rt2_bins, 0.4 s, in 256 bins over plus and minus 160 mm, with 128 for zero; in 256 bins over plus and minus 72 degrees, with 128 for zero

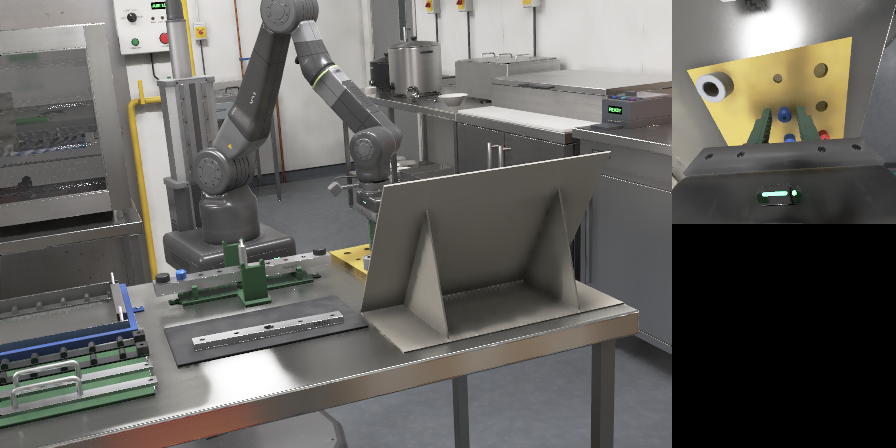R 487 170 30, 0 0 -100, -98 19 0, 35. Base. Camera 1858 -686 524, -85 47 -26, 50 86 -8

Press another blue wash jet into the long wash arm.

0 128 128 128 128 128 128 254 128 128 128
